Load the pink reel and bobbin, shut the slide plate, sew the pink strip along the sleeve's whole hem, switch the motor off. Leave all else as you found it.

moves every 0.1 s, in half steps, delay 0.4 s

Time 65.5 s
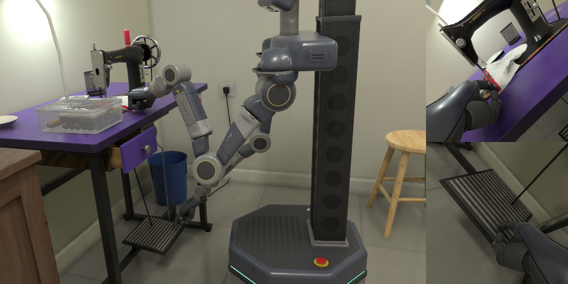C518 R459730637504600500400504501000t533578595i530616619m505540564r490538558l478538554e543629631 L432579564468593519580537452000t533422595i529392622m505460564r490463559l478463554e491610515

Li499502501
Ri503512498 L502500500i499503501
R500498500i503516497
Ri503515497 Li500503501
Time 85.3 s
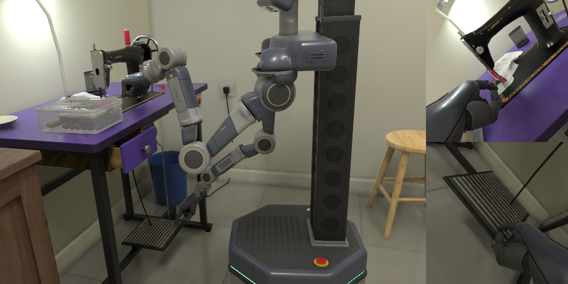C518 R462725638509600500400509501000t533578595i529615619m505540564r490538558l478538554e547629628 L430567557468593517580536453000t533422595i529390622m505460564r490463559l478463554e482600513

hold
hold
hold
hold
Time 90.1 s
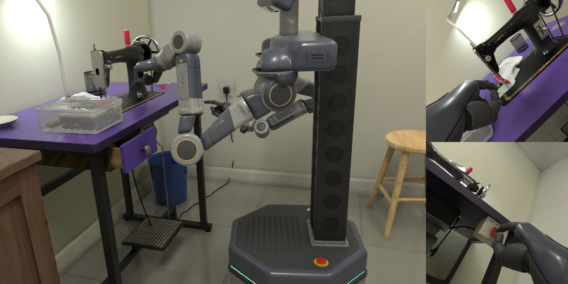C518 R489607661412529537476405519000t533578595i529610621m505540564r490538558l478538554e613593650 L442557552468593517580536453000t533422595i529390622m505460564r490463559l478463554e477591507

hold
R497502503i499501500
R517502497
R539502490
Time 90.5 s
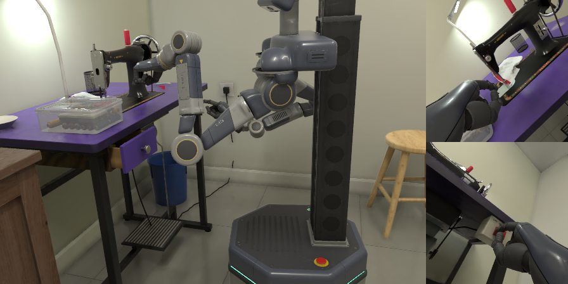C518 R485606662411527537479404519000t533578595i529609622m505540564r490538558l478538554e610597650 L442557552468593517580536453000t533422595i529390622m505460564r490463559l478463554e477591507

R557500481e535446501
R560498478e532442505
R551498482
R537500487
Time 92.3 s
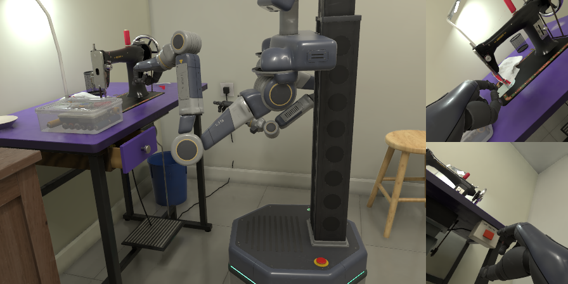C518 R501607657412529537477405519081t520502627i522606624m504590626r487583624l475563608e618582650 L442557552468593517580536453000t533422595i529390622m505460564r490463559l478463554e477591507

Lt500503504i499500500m500500501
Lt498520519i497501501m500502514r500502505l500500502
Lt492554531i495502502m499484546r499497535l502504518
Lt488575524i494500501m499456557r497464560l499489545
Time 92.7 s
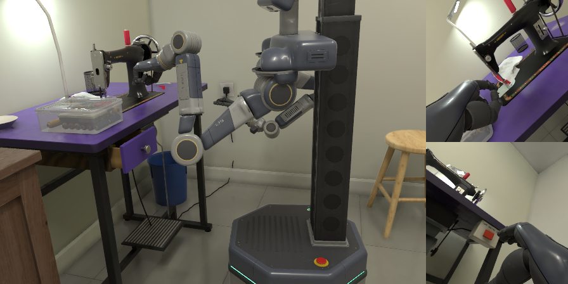C518 R501607657412529537477405519096t515488623i521606624m504606625r488606622l472602603e618582650 L442557552468593517580536453000t533422595i529390622m505460564r490463559l478463554e477591507

Lt487561510i495504501m499436541r497435553l494452550
Lt489536499i497504501m499456515r498440525l492431527
Lt493518497r500468503l497451503
Lm500489499r500487498l500479494
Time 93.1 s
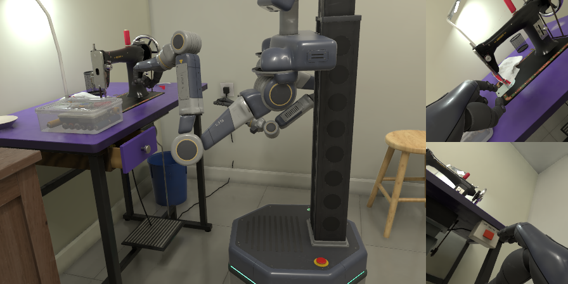C518 R501607657412529537477405519096t515488623i521606624m504606625r488606622l472603603e618582650 L442557552468593517580536453018t529457622i525390623m505456598r490466582l480467567e477591507

Lt499506498r500492499l500493497
Lr500494499
Ll499497498
Lm500499500l500498499
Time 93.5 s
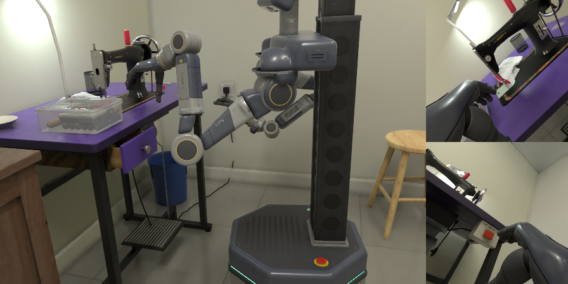C518 R501607657412529537477405519096t515488623i521606624m504606625r488606622l472603603e618582650 L442557552468593517580536453094t516508624i521394624m504402626r488400623l472403606e477591507

Ll500498499
hold
hold
hold
hold
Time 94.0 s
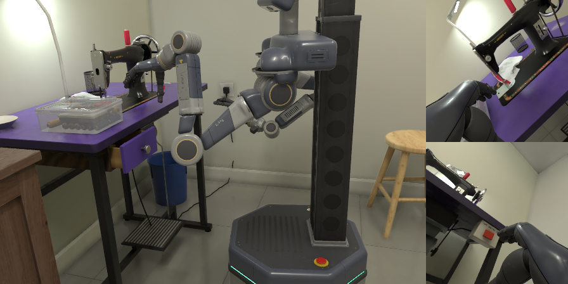C518 R501607657412529537477405519096t515488623i521606624m504606625r488606622l472603603e618582650 L442557552468593517580536453096t515512623i521394624m504394625r487393622l472398603e477591507

hold
hold
hold
hold
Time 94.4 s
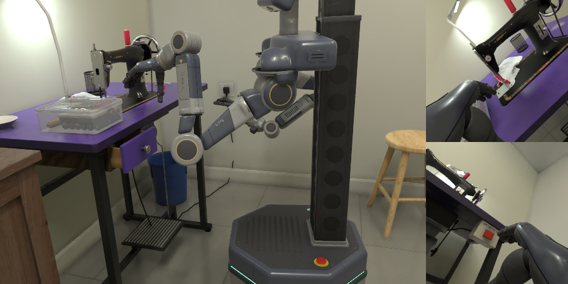C518 R501607657412529537477405519096t515488623i521606624m504606625r488606622l472603603e618582650 L442557552468593517580536453096t515512623i521394624m504394625r487393622l472396602e477591507

hold
hold
hold
hold
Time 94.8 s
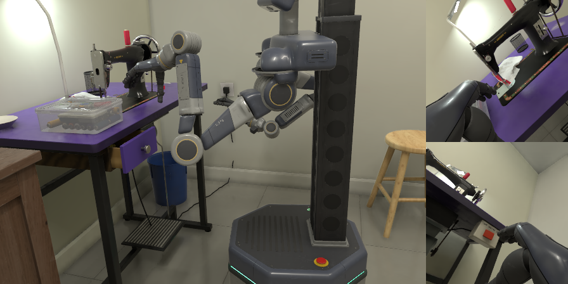C518 R501607657412529537477405519096t515488623i521606624m504606625r488606622l472603603e618582650 L442557552468593517580536453096t515512623i521394624m504394625r487393622l472396602e477591507

hold
hold
hold
hold
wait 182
done
